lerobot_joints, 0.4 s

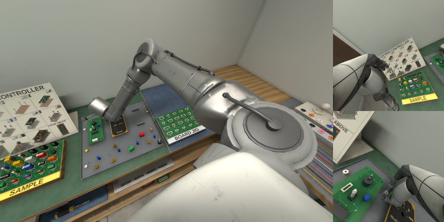R joints 88 28 -122 86 40 -48 121, 739 -53 21, 4 0 -100, 99 -12 4, 2, tips 16 37 134, 17 63 136, 7 47 80, -11 43 72. L joints 52 74 -16 127 73 -100 54, 579 346 417, 0 0 -100, -100 0 0, 104, tips 9 10 133, 25 -112 135, 6 -113 135, -11 -113 131. Torso joints 821. Base. Head -39 48. Camera 117 -48 637, 51 -42 -75, -63 -77 0
{"right_j1.pos": 88.3, "right_j2.pos": 27.7, "right_j3.pos": -122.5, "right_j4.pos": 86.1, "right_j5.pos": 39.7, "right_j6.pos": -47.8, "right_j7.pos": 121.1, "right_grip.pos": 2, "right_thumb_x.pos": 16.3, "right_thumb_y.pos": 36.8, "right_thumb_z.pos": 134.2, "right_index_x.pos": 17.0, "right_index_y.pos": 62.7, "right_index_z.pos": 136.0, "right_middle_x.pos": 6.8, "right_middle_y.pos": 47.1, "right_middle_z.pos": 80.3, "right_ring_x.pos": -10.6, "right_ring_y.pos": 43.5, "right_ring_z.pos": 71.6, "left_j1.pos": 52.0, "left_j2.pos": 73.5, "left_j3.pos": -16.0, "left_j4.pos": 126.6, "left_j5.pos": 73.4, "left_j6.pos": -99.8, "left_j7.pos": 54.1, "left_grip.pos": 100, "left_thumb_x.pos": 8.8, "left_thumb_y.pos": 9.9, "left_thumb_z.pos": 133.1, "left_index_x.pos": 24.9, "left_index_y.pos": -112.5, "left_index_z.pos": 134.8, "left_middle_x.pos": 6.5, "left_middle_y.pos": -112.6, "left_middle_z.pos": 135.3, "left_ring_x.pos": -11.4, "left_ring_y.pos": -113.3, "left_ring_z.pos": 131.3, "t1.pos": 821.0, "forward.pos": 0.0, "left.pos": 0.0, "turn_left.pos": 0.0, "pan.pos": -39.3, "tilt.pos": 48.3}

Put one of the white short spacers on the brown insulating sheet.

{"right_j1.pos": 89.0, "right_j2.pos": 28.3, "right_j3.pos": -122.2, "right_j4.pos": 87.0, "right_j5.pos": 40.3, "right_j6.pos": -48.2, "right_j7.pos": 120.7, "right_grip.pos": 0, "right_thumb_x.pos": 16.8, "right_thumb_y.pos": 43.7, "right_thumb_z.pos": 132.3, "right_index_x.pos": 18.2, "right_index_y.pos": 55.4, "right_index_z.pos": 133.6, "right_middle_x.pos": 6.8, "right_middle_y.pos": 47.1, "right_middle_z.pos": 76.3, "right_ring_x.pos": -10.6, "right_ring_y.pos": 43.5, "right_ring_z.pos": 68.6, "left_j1.pos": 52.0, "left_j2.pos": 73.5, "left_j3.pos": -15.9, "left_j4.pos": 126.6, "left_j5.pos": 73.4, "left_j6.pos": -99.8, "left_j7.pos": 54.1, "left_grip.pos": 100, "left_thumb_x.pos": 8.8, "left_thumb_y.pos": 9.9, "left_thumb_z.pos": 133.1, "left_index_x.pos": 24.9, "left_index_y.pos": -112.5, "left_index_z.pos": 134.8, "left_middle_x.pos": 6.5, "left_middle_y.pos": -112.6, "left_middle_z.pos": 135.3, "left_ring_x.pos": -11.4, "left_ring_y.pos": -113.3, "left_ring_z.pos": 131.3, "t1.pos": 821.1, "forward.pos": 0.0, "left.pos": 0.0, "turn_left.pos": 0.0, "pan.pos": -39.2, "tilt.pos": 48.3}
